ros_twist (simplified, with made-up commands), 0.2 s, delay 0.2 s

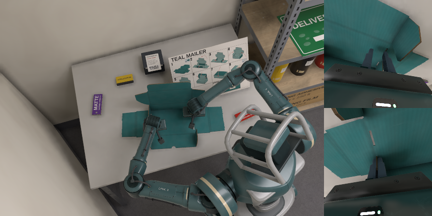R 466 -33 820, 17 -11 -98, 58 81 1, 2. L 522 174 847, 22 -13 -97, 47 88 -1, 28. Base. Camera -62 430 2324, 40 -21 -89, -60 -80 -8

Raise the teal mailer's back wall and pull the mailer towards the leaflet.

right_twist: {linear: {x: 0.000, y: 0.000, z: 0.000}, angular: {x: 0.00, y: 0.00, z: 0.00}}
right_gripper: {position: 0.000}
left_twist: {linear: {x: -0.114, y: 0.108, z: 0.009}, angular: {x: -0.14, y: -0.28, z: -0.23}}
left_gripper: {position: 0.026}
cmd_vel: {linear: {x: 0.000, y: 0.000}, angular: {z: 0.00}}
